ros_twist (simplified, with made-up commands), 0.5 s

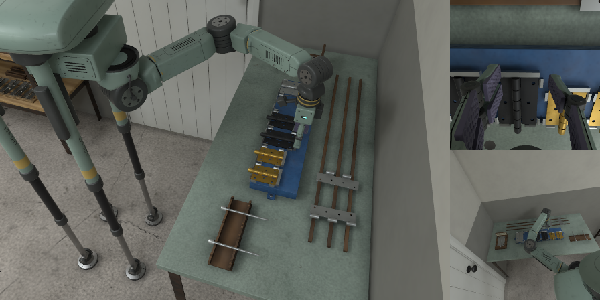R 764 27 81, -1 3 -100, -15 -99 -3, 58. Base. Camera 655 -766 869, -11 66 -75, 99 16 0

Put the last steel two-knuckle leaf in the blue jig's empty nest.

twist: {linear: {x: 0.184, y: -0.146, z: -0.003}, angular: {x: 0.04, y: 0.00, z: 0.00}}
gripper: {position: 0.058}
cmd_vel: {linear: {x: 0.000, y: 0.000}, angular: {z: 0.000}}
